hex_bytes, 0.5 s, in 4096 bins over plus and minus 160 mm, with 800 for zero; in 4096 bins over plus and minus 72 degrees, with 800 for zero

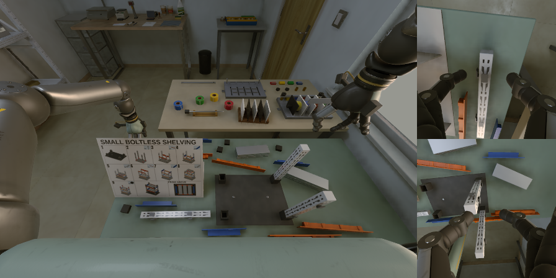R 368 326 300, 0 100 0, 100 0 -2, 36, tips 0 -28 145, 23 99 133, 0 26 147, -23 99 133. L -365 621 482, 0 100 -6, -2 6 100, 57, tips 0 38 145, 23 -102 129, 0 -36 147, -23 -102 129. Base. Head 0 52. Camera 1444, 0 79 62, 100 0 0

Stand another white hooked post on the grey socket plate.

8007FA7FF802804807B838008008008008008008008008008008008008088139158008008008D5800800800800800800800800800800800800800800800800800
